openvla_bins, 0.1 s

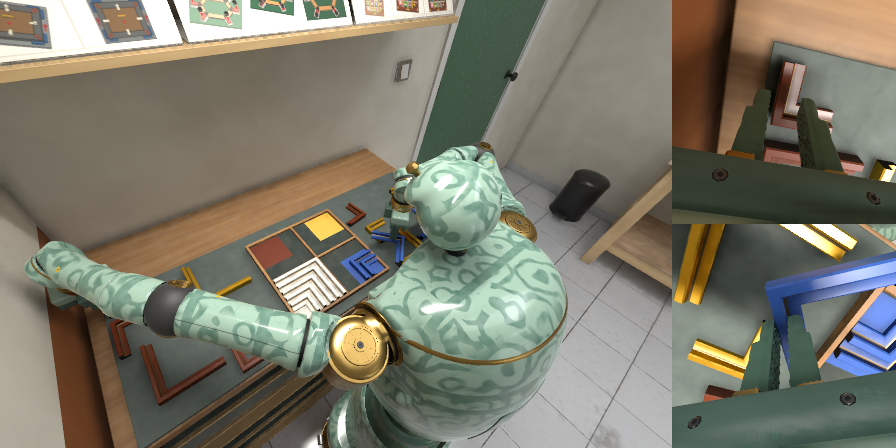R 184 31 960, -6 70 71, -20 69 -70, 9. L -592 195 760, -21 56 81, 79 -39 47, 24. Base. Camera 773, 7 -70 -71

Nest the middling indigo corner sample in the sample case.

120 131 123 131 104 103 0 128 128 128 128 128 128 55 128 128 128
